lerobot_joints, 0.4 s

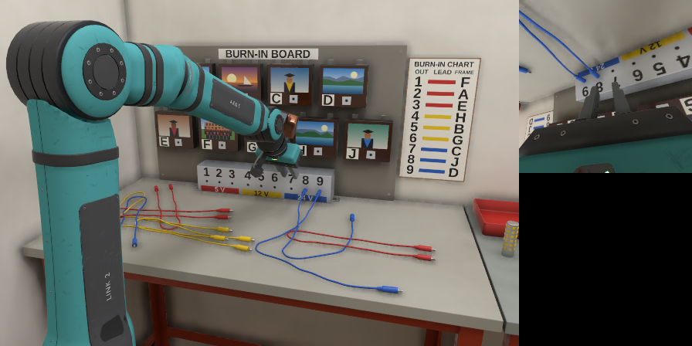R joints 3 -1 114 -3 26 5, 767 -38 902, 67 -6 -74, 9 100 1, 24. Camera -325 -465 1277, 86 41 -30, 43 -90 -1
{"j1.pos": 2.6, "j2.pos": -1.4, "j3.pos": 113.6, "j4.pos": -3.4, "j5.pos": 25.5, "j6.pos": 5.1, "grip.pos": 22}

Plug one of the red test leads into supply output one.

{"j1.pos": -7.9, "j2.pos": -3.2, "j3.pos": 110.3, "j4.pos": -29.2, "j5.pos": 45.7, "j6.pos": 51.8, "grip.pos": 22}
